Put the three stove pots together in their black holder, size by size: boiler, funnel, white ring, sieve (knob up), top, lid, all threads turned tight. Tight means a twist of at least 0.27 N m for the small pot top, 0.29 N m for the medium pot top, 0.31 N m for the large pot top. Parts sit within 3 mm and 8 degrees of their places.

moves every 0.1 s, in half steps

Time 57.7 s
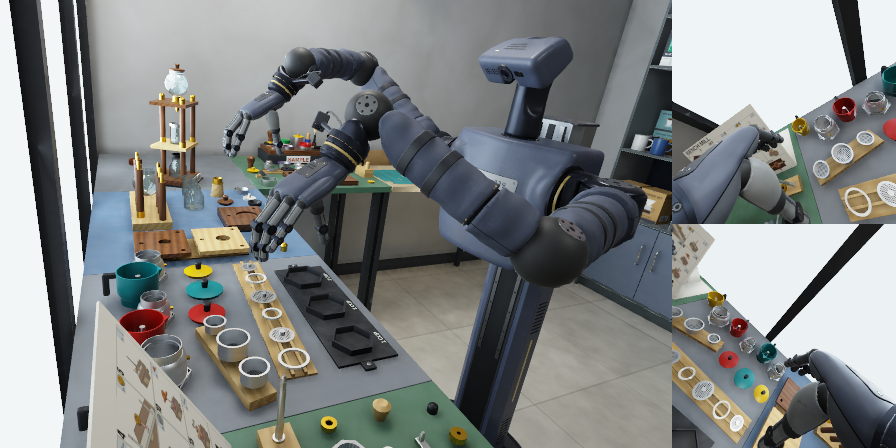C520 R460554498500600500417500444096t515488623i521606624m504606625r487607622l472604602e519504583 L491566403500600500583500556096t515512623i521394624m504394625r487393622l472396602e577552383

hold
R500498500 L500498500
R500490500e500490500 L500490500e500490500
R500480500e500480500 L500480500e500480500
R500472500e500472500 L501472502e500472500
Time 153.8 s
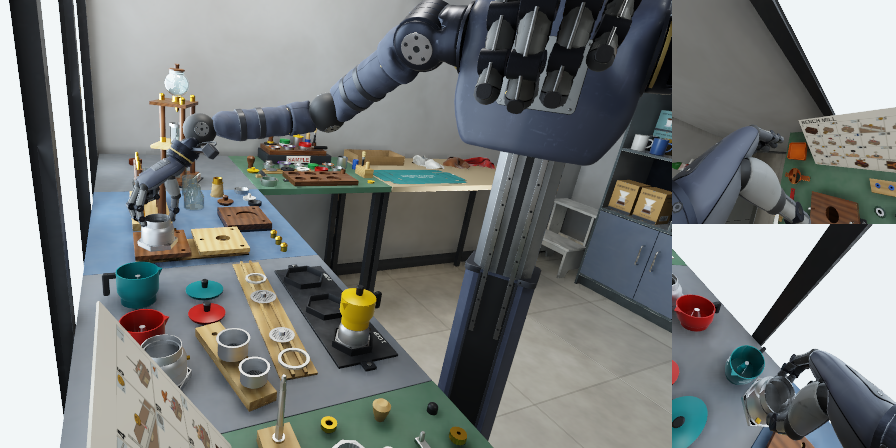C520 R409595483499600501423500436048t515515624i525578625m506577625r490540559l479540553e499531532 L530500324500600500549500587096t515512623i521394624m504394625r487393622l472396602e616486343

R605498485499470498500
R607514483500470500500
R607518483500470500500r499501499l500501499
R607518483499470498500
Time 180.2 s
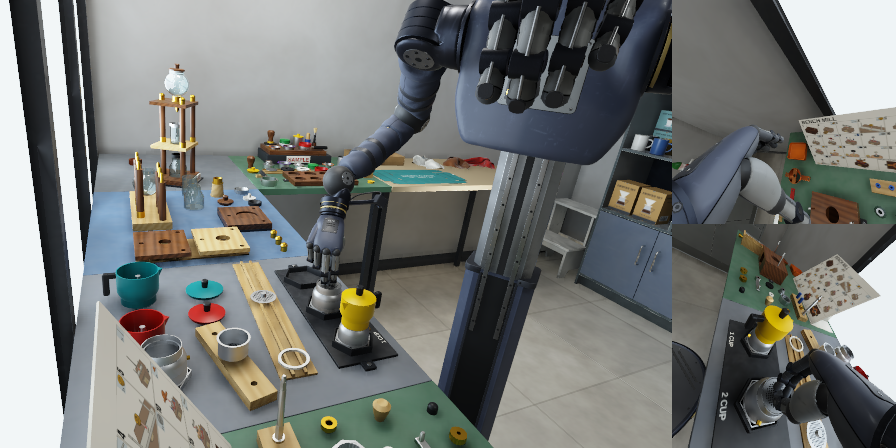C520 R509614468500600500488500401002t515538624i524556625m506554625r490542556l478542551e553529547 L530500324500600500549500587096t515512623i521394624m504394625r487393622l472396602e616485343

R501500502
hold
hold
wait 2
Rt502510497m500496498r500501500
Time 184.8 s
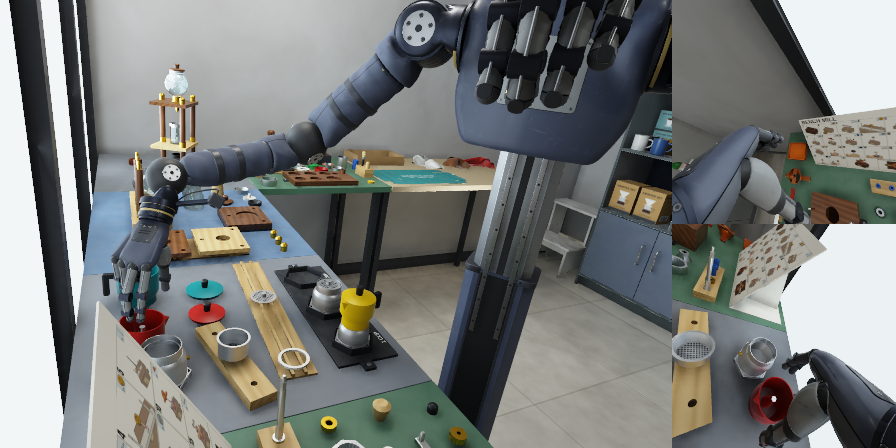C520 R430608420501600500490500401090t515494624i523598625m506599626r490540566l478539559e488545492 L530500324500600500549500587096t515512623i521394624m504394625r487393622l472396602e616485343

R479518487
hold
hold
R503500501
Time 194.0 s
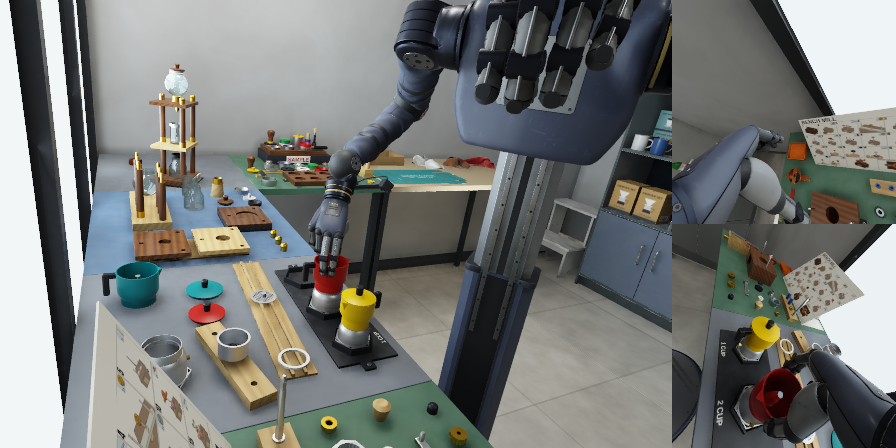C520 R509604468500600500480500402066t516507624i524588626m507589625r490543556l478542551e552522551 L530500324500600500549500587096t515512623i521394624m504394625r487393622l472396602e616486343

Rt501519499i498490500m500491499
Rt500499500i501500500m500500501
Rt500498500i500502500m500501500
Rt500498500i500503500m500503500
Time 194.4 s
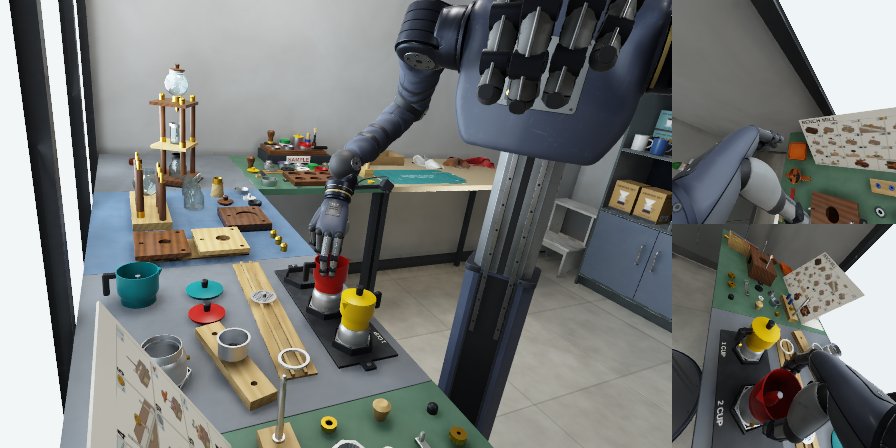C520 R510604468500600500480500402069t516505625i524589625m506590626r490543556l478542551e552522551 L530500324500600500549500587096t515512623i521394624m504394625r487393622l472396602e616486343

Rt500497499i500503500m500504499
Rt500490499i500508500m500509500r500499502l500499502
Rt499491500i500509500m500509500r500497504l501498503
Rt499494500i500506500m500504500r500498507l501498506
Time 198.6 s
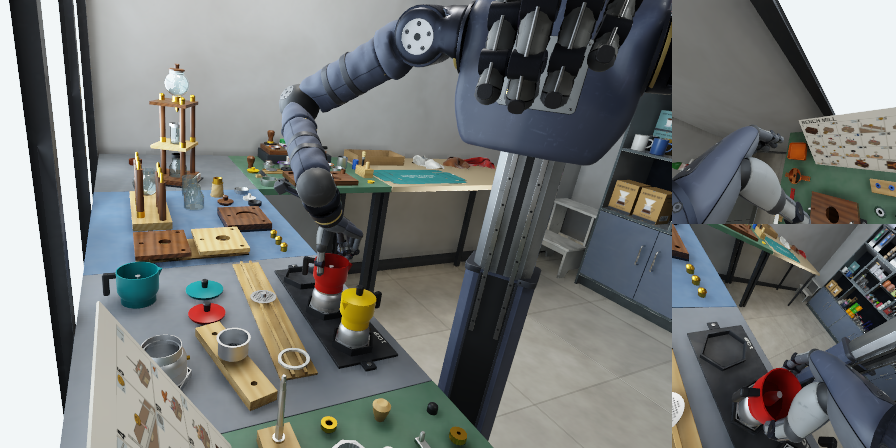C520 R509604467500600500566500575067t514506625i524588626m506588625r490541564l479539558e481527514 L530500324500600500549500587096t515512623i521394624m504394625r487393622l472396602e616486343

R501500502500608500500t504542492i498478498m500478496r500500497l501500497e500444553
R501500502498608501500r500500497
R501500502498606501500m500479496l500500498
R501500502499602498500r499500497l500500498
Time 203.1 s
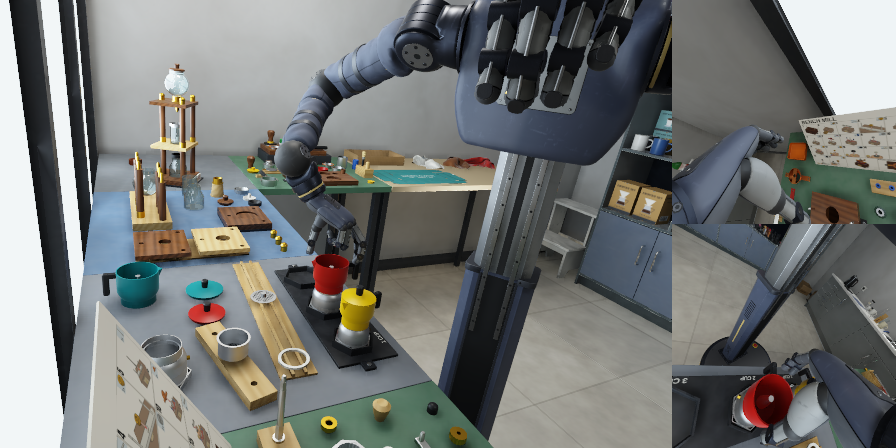C520 R510598468500600499600500494086t515496625i524597626m506597625r490540566l479539559e493518536 L530500324500600500549500587096t515512623i521394624m504394625r487393622l472396602e616486343

R498500501502392499500
R500500500500394500500e466542431
R500500500500394500500
R503500501500392500500
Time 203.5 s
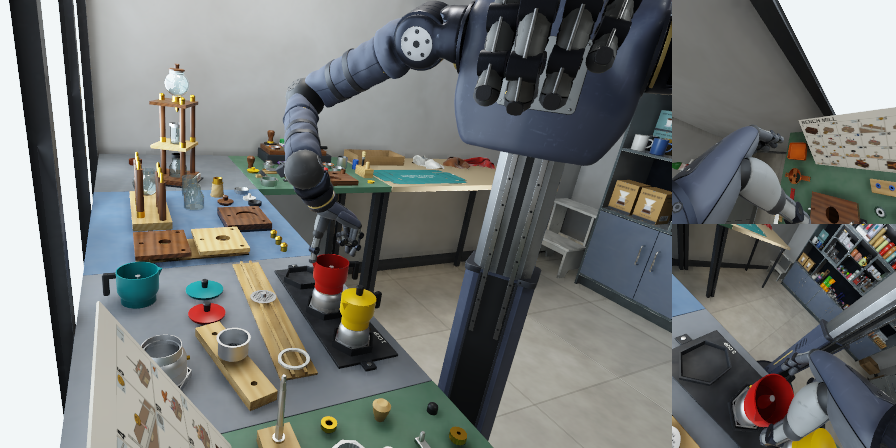C520 R509598468500600500573500569086t515496625i524597626m506597625r490540566l479539559e484525521 L530500324500600500549500587096t515512623i521394624m504394625r487393622l472396602e616486343

R502508499500392500500
R503520498500396500500
R503528498501430502500
R502530499501472502500e499512481
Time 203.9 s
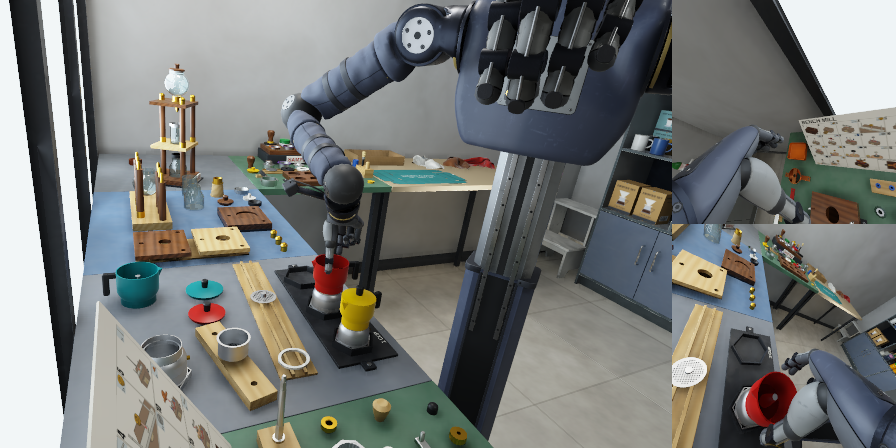C520 R509602468500600500511500599086t515496625i524597626m506597625r490540566l479539559e483533511 L530500324500600500549500587096t515512623i521394624m504394625r487393622l472396602e616486343

R501522502e495500489
hold
hold
hold
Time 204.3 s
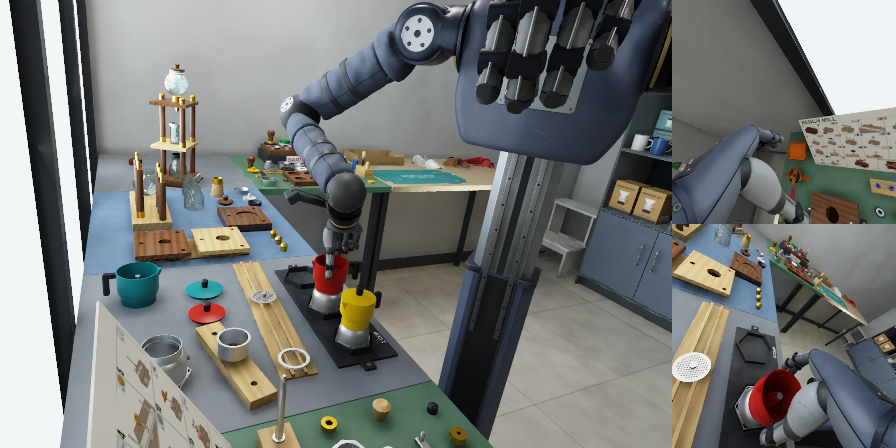C520 R509604468499600500509500600086t515496625i524597626m506597625r490540566l479539559e483533510 L530500324500600500549500587096t515512623i521394624m504394625r487393622l472396602e616486343

hold
R502500499
Rt500506500i500494500m500493500
R501500497t500511500i500489500m500488500
Rt500511500i500489500m500488500e493494493
R502500499t500510500i500489500
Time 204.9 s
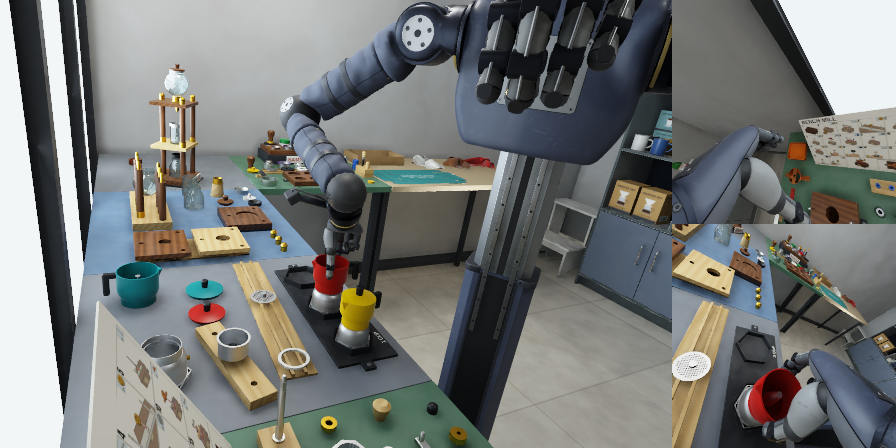C520 R510605468500600500509500600070t515504625i524589626m506589625r490540566l479539559e482532509 L530500324500600500549500587096t515512623i521394624m504394625r487393622l472396602e616485343

R501500497499518498500t500503500i500499500m500498500
R502500499499558498500t501519500i499493500m500491499r500501498l500500499
R500500500500594500500t503535496i498485499m500484497r500500497l500500497
R498500501500606500500t504541493i498480499m500480496
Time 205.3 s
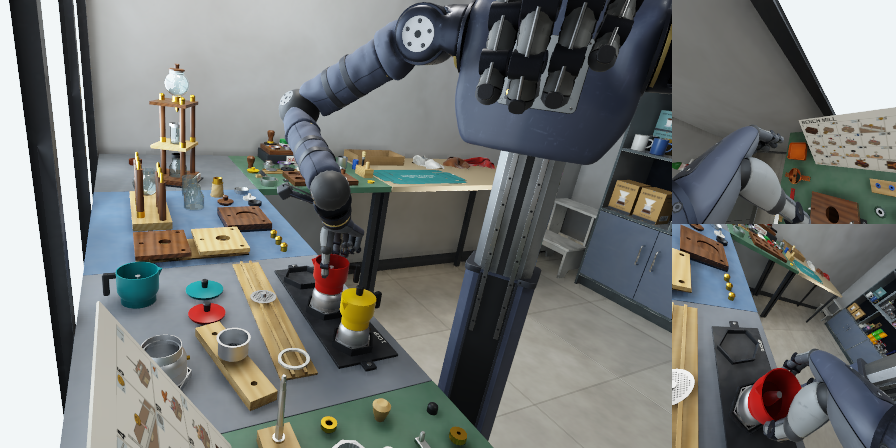C520 R510605467500600500546500589068t514506625i524588625m506588625r490541565l479540558e481529513 L530500324500600500549500587096t515512623i521394624m504394625r487393622l472396602e616485343

R500500500500608500500t504541492i498478498m500478496r500500497
R501500502500608500500r500500497l501501498e498442554
R501498502499608498500l501501498
R501498502499606498500r500500497l501501498
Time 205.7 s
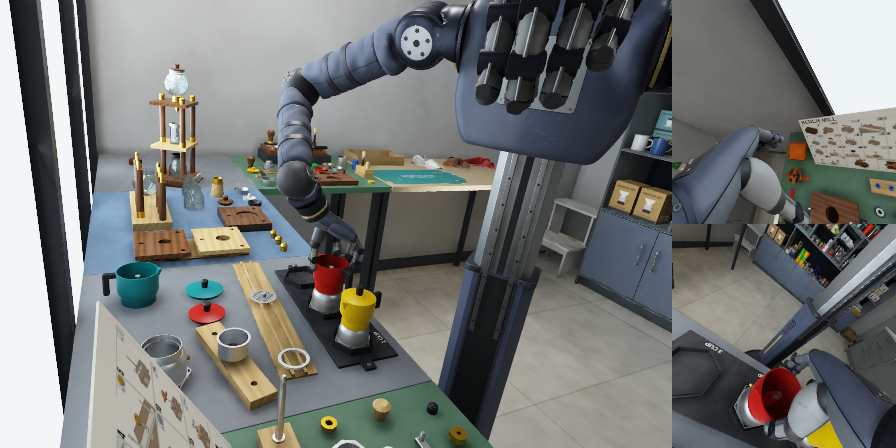C520 R509605467500600500596500527066t514506625i524587625m506587625r490540561l479540555e481517523 L530500324500600500549500587096t515512623i521394624m504394625r487393622l472396602e616486343

R501500502500602500500t504541492l500500498e500426543
R501498502500598500500
R503498501497594499500r500501497l500500498
R503500501497586499500e548480557
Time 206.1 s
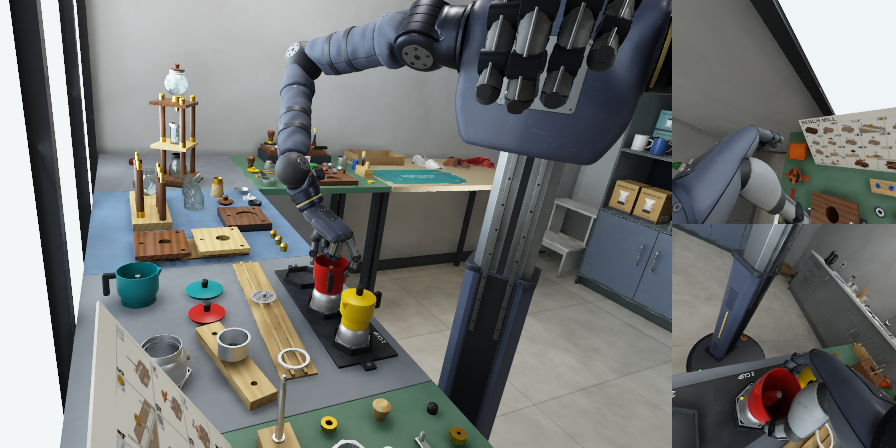C520 R509605467500600500589500455066t514506625i524587625m506587625r490540559l479540553e482503532 L530500324500600500549500587096t515512623i521394624m504394625r487393622l472396602e616486343

R504498502500576500500e576506570
R504498502500572500500t505542492r499501499l500501499e618536582
R503500501498578501500e665556587
R503498501498584501500e684562566
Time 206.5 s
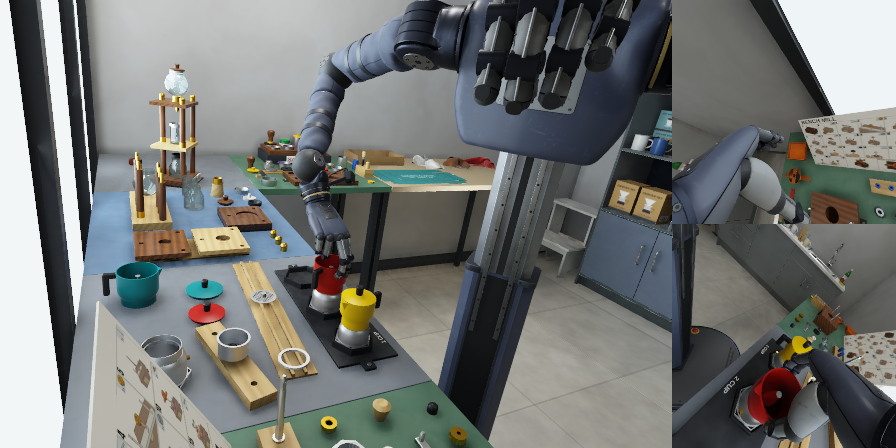C520 R509605467500600500549500413066t515506625i524587625m506587625r490542557l478541551e506509549 L530500324500600500549500587096t515512623i521394624m504394625r487393622l472396602e616486343

R504498502500586500500r500501499e683554539
R503500501500586500500
R503500501500582500500
R503500501500554500500
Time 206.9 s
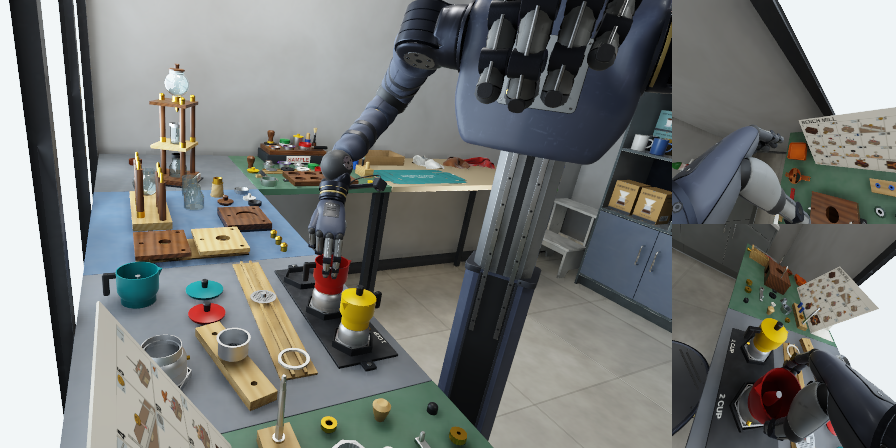C520 R509605468500600500495500400066t515506625i524587625m506587625r490542556l478542551e545520553 L530500324500600500549500587096t515512623i521394624m504394625r487393622l472396602e616485343

hold
R502500499
R500500500500500500500
hold
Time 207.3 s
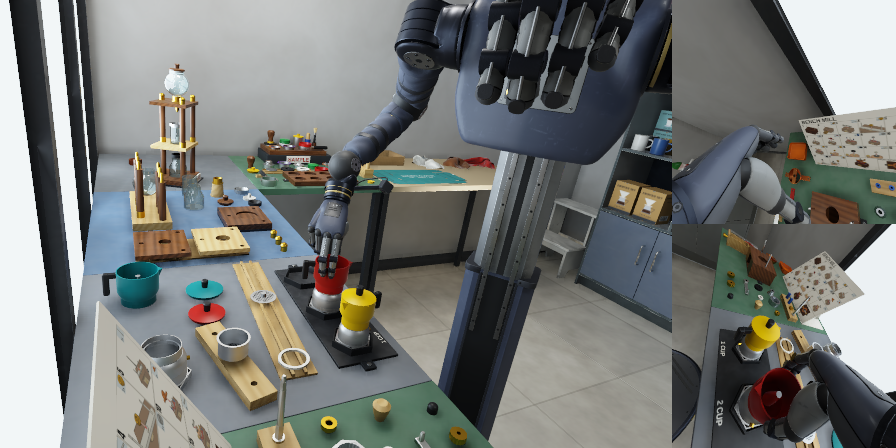C520 R509605468500600500479500402066t515506625i524587625m506587625r490542556l478542551e551522551 L530500324500600500549500587096t515512623i521394624m504394625r487393622l472396602e616485343

hold
Rt504534495i498483499m500483497r500501500
Rt501513500i499493500m500493499
Rt500499500i500501500m500501500r500499500
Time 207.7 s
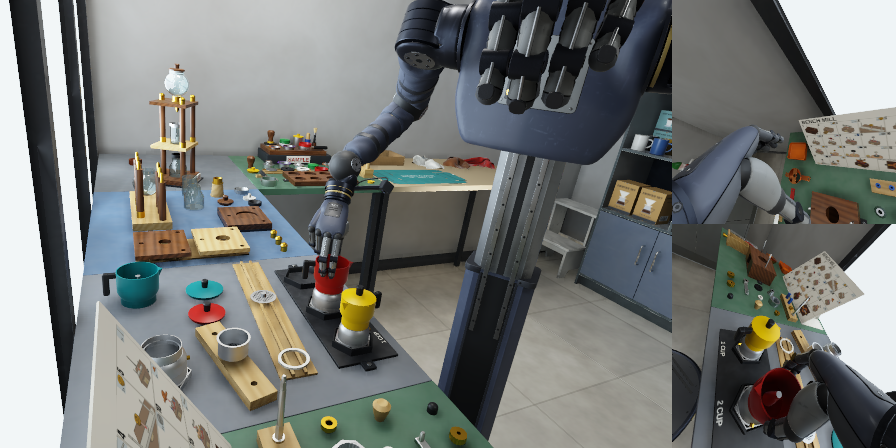C520 R509605468500600500479500402067t515505625i524588625m506588625r490543556l478542551e551522551 L530500324500600500549500587096t515512623i521394624m504394625r487393622l472396602e616485343

Rt500498500i500502500m500502500r500499500
Rt500498500i500503500m500503500
Rt501497500i500504500m500504500
Rt500492500i500509500m500508500r500498502l500499503
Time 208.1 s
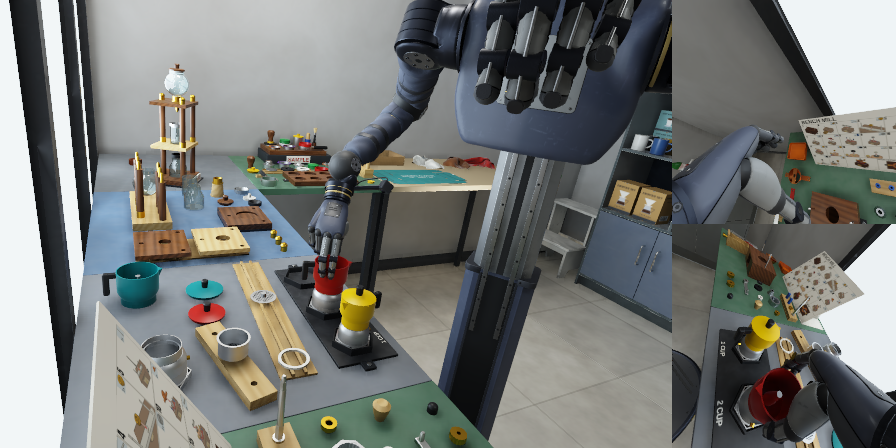C520 R509605468500600500479500402073t515503625i524591625m506591625r490542556l478542551e552522551 L530500324500600500549500587096t515512623i521394624m504394625r487393622l472396602e616485343

Rt500494500i500507500m500508500r500499506
Ri499503500m500504500r500499506l501497504
Rl501499504
Rr500500502l500500503
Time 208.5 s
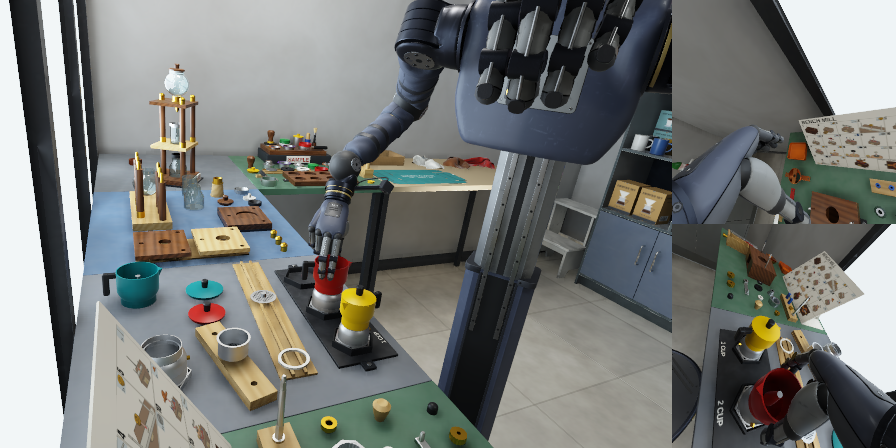C520 R510605468500600500479500402086t515496625i524597626m506598625r490540562l479539556e552522551 L530500324500600500549500587096t515512623i521394624m504394625r487393622l472396602e616485343

Rr500500502l500500503
Rr500500502
R500494500r500500502
R500486500500494500500r500500502l500500501
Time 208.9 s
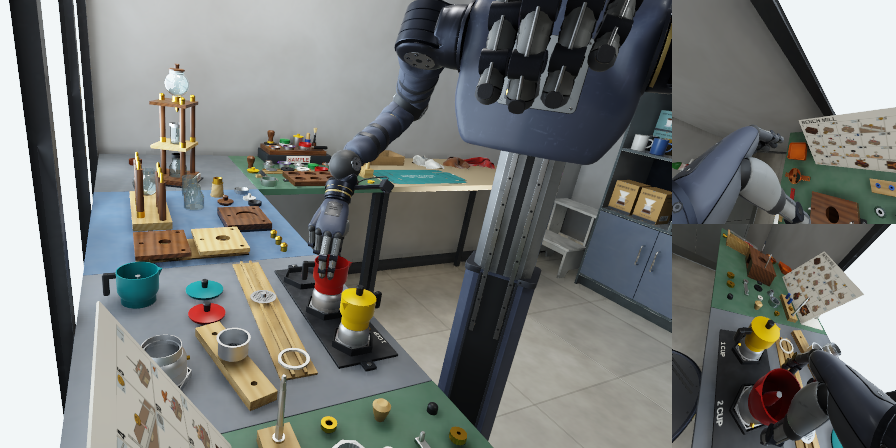C520 R510604468500600500479500402086t515496625i524597626m506598625r490540565l479539559e552522551 L530500324500600500549500587096t515512623i521394624m504394625r487393622l472396602e616485343

R500476500500458500500e435476517
R499472498500418500500e383472516
R497478499500398500500e382494497
R497486499500392500500e378502481
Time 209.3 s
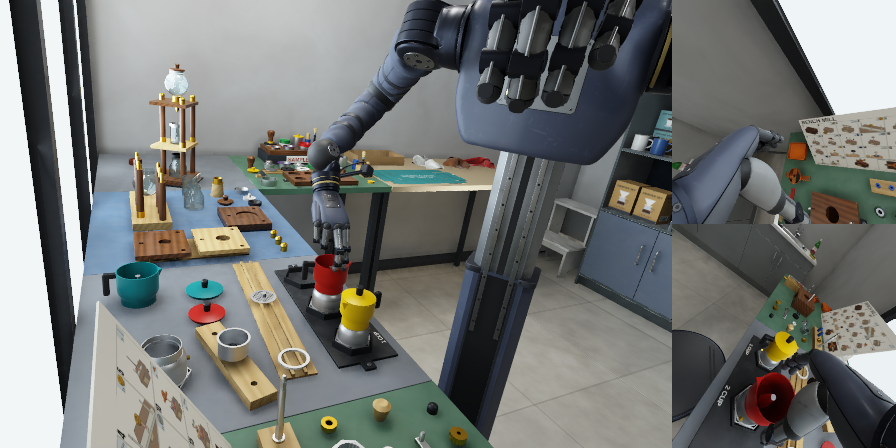C520 R509599468499600500539500408086t515496625i524597626m506598625r490540566l478539559e533518553 L530500324500600500549500587096t515512623i521394624m504394625r487393622l472396602e616486343

R501492497500390500500e362498467
R502496499502390499500e355494453
R500498500502392499500
R499500498500392500500
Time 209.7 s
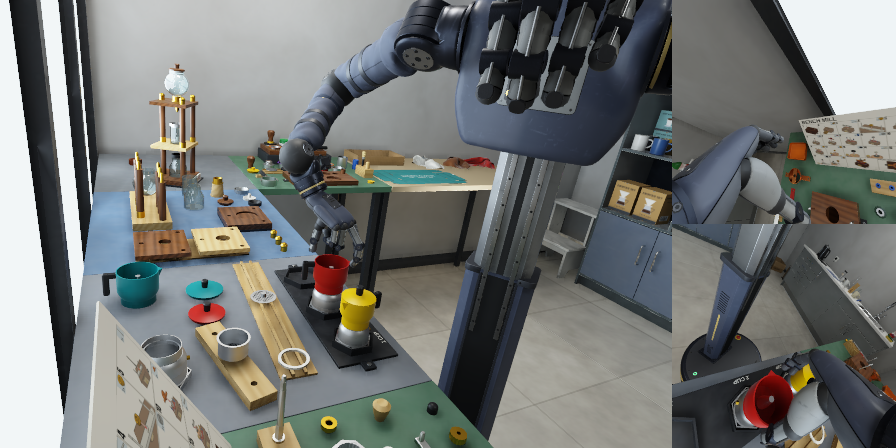C520 R510598468499600500594501466086t515496625i524597626m506598625r490540566l478539559e503517544 L530500324500600500549500587096t515512623i521394624m504394625r487393622l472396602e616486343

R499500498500392500500
R498500501502392499500e417514416
R498500501502392499500
R500500500500394500500
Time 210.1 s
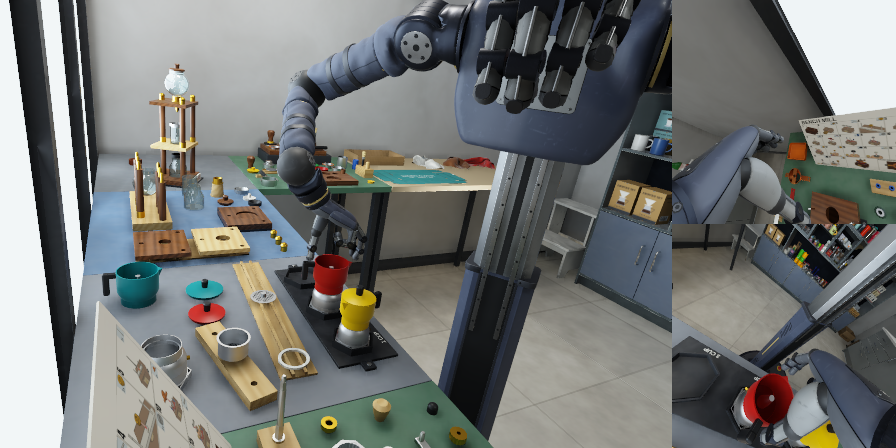C520 R509598468500600500589500546086t515496625i524597626m506598625r490540566l478539559e485519526 L530500324500600500549500587096t515512623i521394624m504394625r487393622l472396602e616485343

R501498502500394500500e490554439
R503500501500392500500
R503510498500392500500
R502522496501398502500
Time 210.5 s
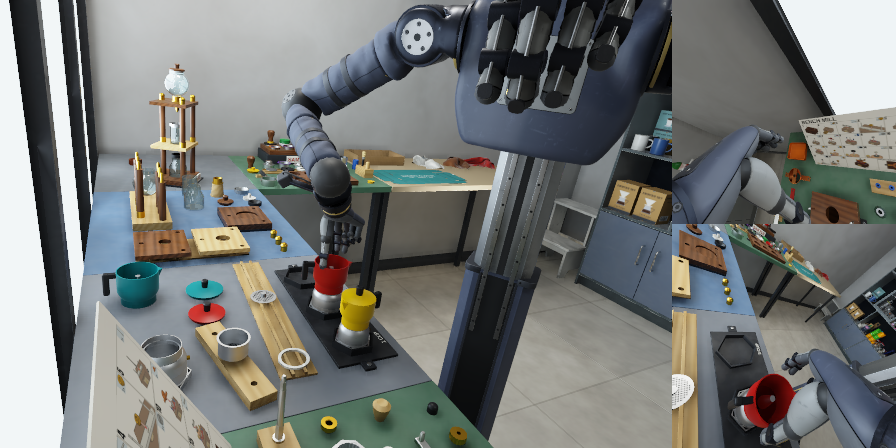C520 R509599468500600499537501593086t515496625i524597626m506598625r490540566l478539559e483529515 L530500324500600500549500587096t515512623i521394624m504394625r487393622l472396602e616485343

R502528499501434502500
R503530501500476500500e497508481
R503520501e492498488
R500508500
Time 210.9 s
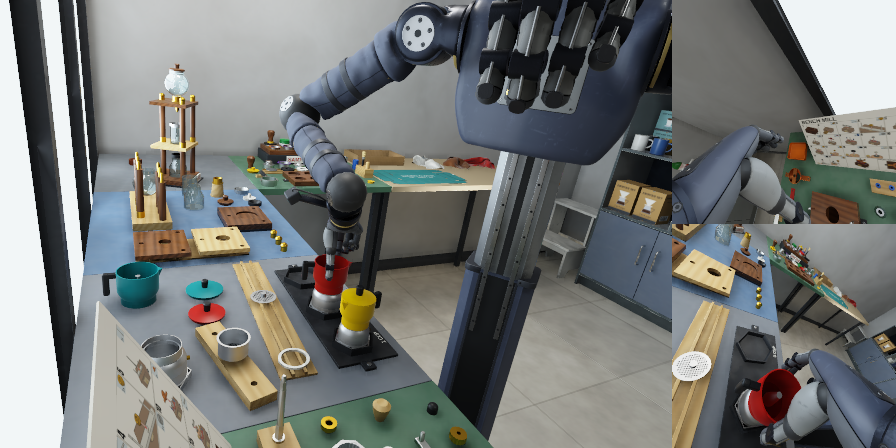C520 R509605468500600500509500600086t515496625i524597626m506598625r490540566l478539559e482532510 L530500324500600500549500587096t515512623i521394624m504394625r487393622l472396602e616485343

hold
hold
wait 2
R502500499t500506500i500493500m500493500
Rt500511500i500489500m500488500e494498492
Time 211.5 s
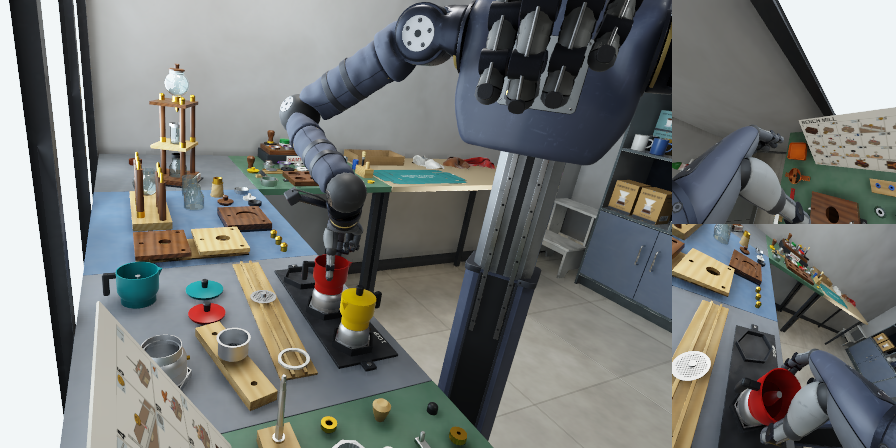C520 R510605468500600500509500600084t515497625i523596626m506596625r490540566l478539559e482532510 L530500324500600500549500587096t515512623i521394624m504394625r487393622l472396602e616486343

Ri500489500m500488500
R499498498500506500500t500509500i500489500m500489500
R502498499500542500500t500505500i500498500m500497499
R500500500500582500500t502522499i499492500m500491498r500500498l501500498
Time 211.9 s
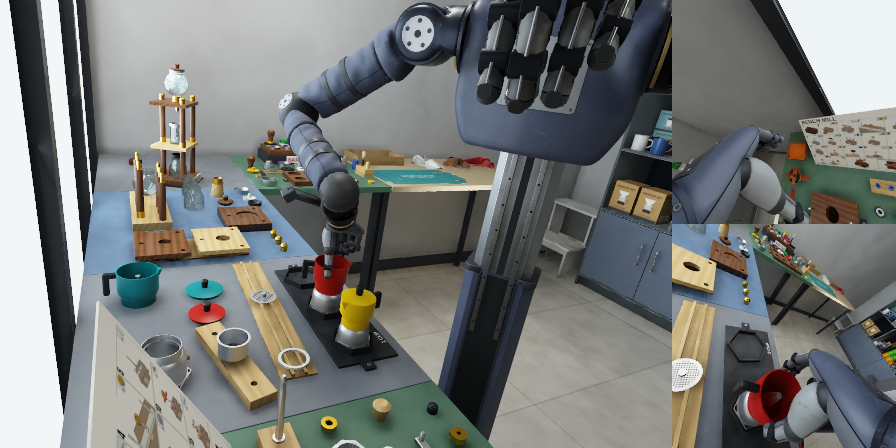C520 R510605468500600500522500598069t514503625i524587626m506588626r490540566l478539559e481531510 L530500324500600500549500587096t515512623i521394624m504394625r487393622l472396602e616486343

R499500498500600500500t503538495i498485499m500484497r500500497
R500500500499602498500t504541494i498481499m500481497l501501497
R501500502499602498500t504542492i498478498m499478496r500500497
R501498502500602500500r500500497l501500498e497438550
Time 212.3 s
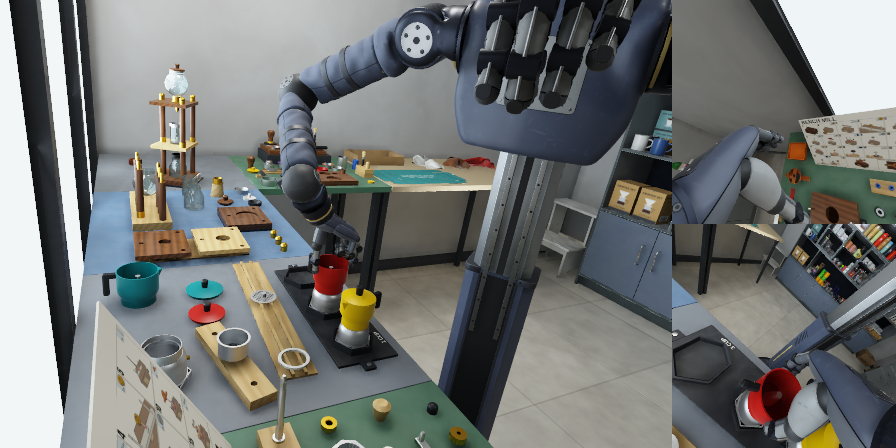C520 R510605467500600500588500547067t514506625i524587626m506588625r490540562l479540556e480522519 L530500324500600500549500587096t515512623i521394624m504394625r487393622l472396602e616486343

R501498502500602500500l500500498
R501500502499602498500r500500497l500500498
R501498502499596498500
R501498502500590500500r500501497l500501498e499434527
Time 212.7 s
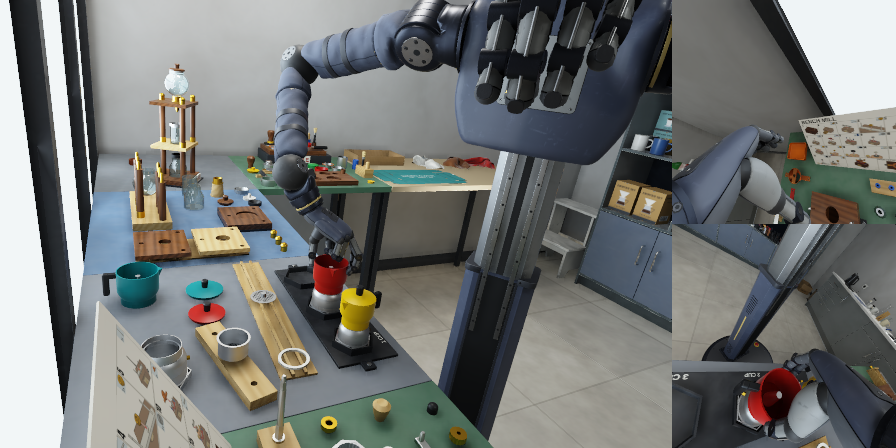C520 R509605468500600501597500475067t514506625i524587626m505588625r490540559l479540554e479506527 L530500324500600500549500587096t515512623i521394624m504394625r487393622l472396602e616485343

R502500499498580501500
R503500501498568501500e531480542
R503498501499560498500r499501498l500501498
R503498501499554498500e578524566
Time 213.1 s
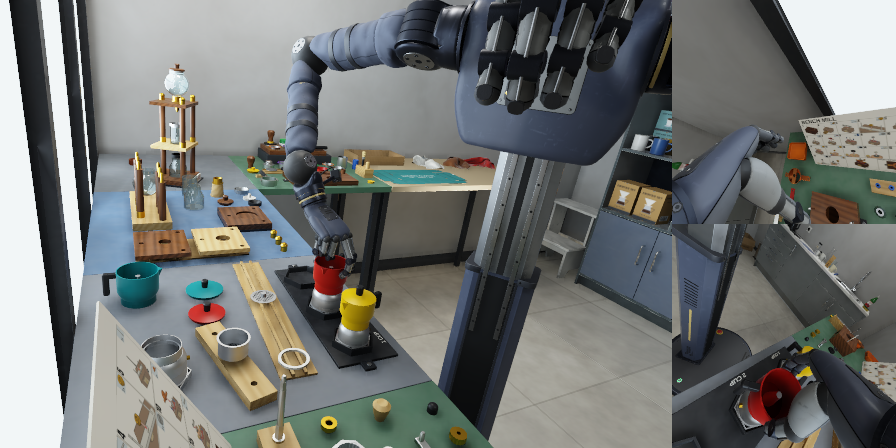C520 R509605468500600501572500431067t514506625i524587626m505588625r490541557l478541552e484500535 L530500324500600500549500587096t515512623i521394624m504394625r487393622l472396602e616486343

R503498501498544501500e597538570
R503498501498536501500t505542492r500502499e593538556
R503500501500532500500e580532540
R502500499500532500500e574528532
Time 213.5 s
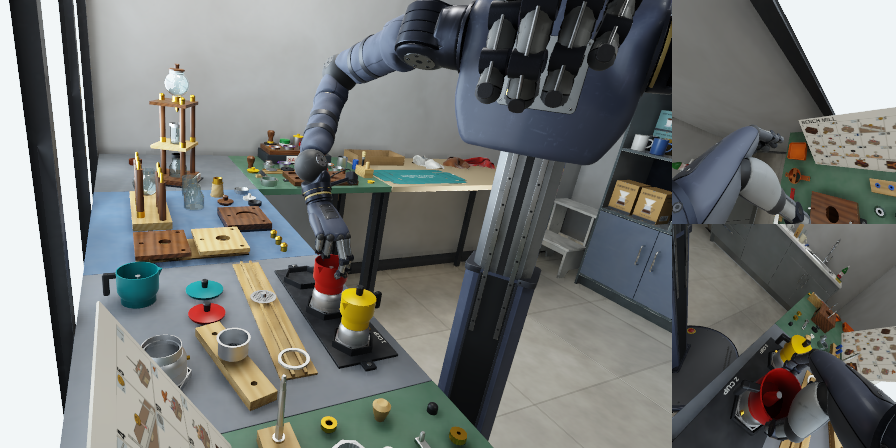C520 R509605468500600500551500414067t514506625i524587626m505588625r490543556l478542551e503508547 L530500324500600500549500587096t515512623i521394624m504394625r487393622l472396602e616486343

R500500500500532500500e573524526
R500498500500532500500e573522523
R500498500500532500500
R500498500500534500500e567520513
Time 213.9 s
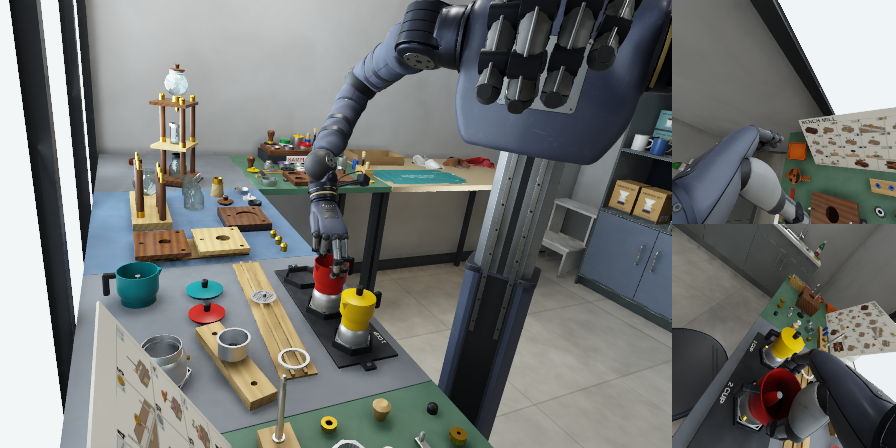C520 R509605468500600500529500404066t511506625i525587626m506588625r490543556l478542551e518513552 L530500324500600500549500587096t515512623i521394624m504394625r487393622l472396602e616486343

R500500500500534500500t510541492
R500498500498534501500
R500498500498534501500
R500498500500532500500t513541492
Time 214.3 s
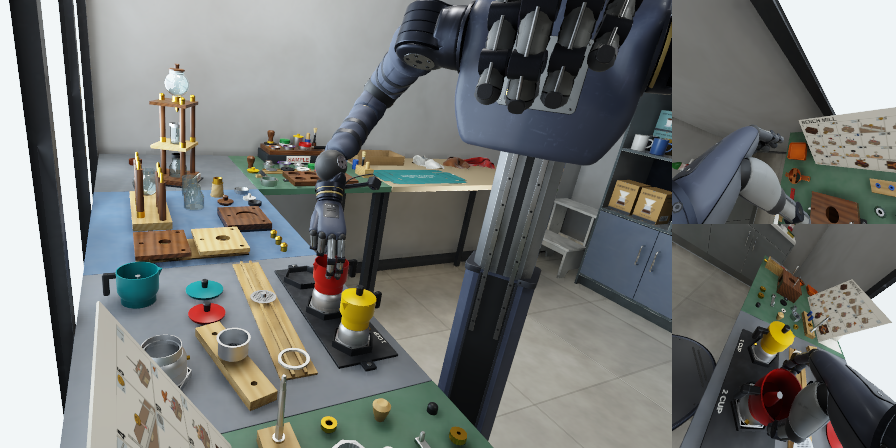C520 R509605468500600500509500400066t510506624i525587626m506588625r490543556l478542551e532516554 L530500324500600500549500587096t515512623i521394624m504394625r487393622l472396602e616486343

R500498500500526500500
R500498500500518500500t515541492i495478498
R500498500500514500500t518541492
R500500500500498500500
